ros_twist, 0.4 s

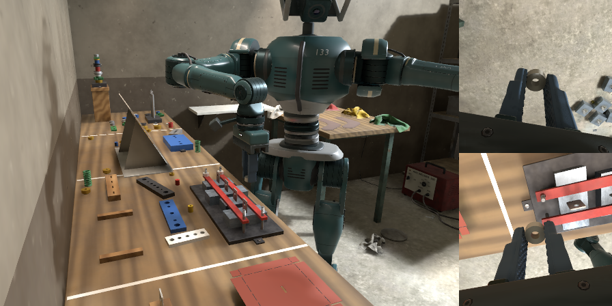R 497 -51 1030, 1 1 -100, -75 -66 -1, 20. L 441 610 936, 0 0 -100, -81 58 0, 20. Base. Camera 1280 181 1344, -90 -33 -30, -35 94 1

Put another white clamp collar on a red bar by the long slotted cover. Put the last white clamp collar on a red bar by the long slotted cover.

right_twist: {linear: {x: -0.016, y: -0.025, z: -0.092}, angular: {x: -0.02, y: 0.01, z: 0.00}}
right_gripper: {position: 0.000}
left_twist: {linear: {x: 0.000, y: 0.000, z: 0.000}, angular: {x: 0.00, y: 0.00, z: 0.00}}
left_gripper: {position: 0.000}
cmd_vel: {linear: {x: 0.001, y: 0.000}, angular: {z: 0.001}}
